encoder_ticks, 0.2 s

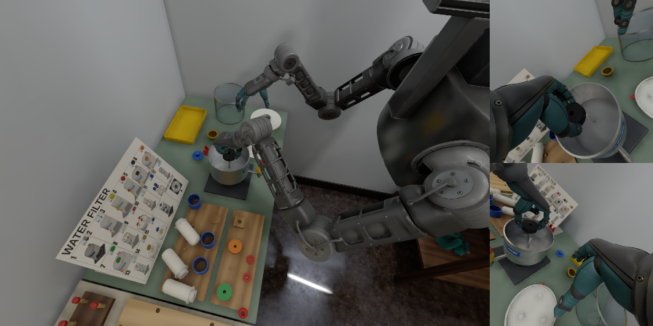R joints 21 13 -11 123 22 -102 3, 508 -172 1034, 0 0 -100, 94 35 0, 96, tips 15 -12 123, 21 106 124, 4 106 125, -13 107 122. L joints 35 12 -39 102 17 -87 25, 563 30 972, 0 1 -100, -95 31 0, 42, tips 15 -18 124, 24 -74 125, 6 -75 125, -10 -43 56. Torso joints 392. Base. Camera 434 517 1638, 8 -56 -82, -98 -19 3
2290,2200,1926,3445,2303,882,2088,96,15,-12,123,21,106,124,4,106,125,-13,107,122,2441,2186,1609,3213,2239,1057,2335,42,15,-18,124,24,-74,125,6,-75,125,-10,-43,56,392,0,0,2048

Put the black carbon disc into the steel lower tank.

2289,2199,1925,3445,2303,884,2088,96,15,-12,123,21,106,124,4,106,125,-13,107,122,2448,2195,1561,3180,2229,1102,2388,27,17,-32,121,23,-68,124,6,-67,123,-10,-43,56,392,0,0,2048
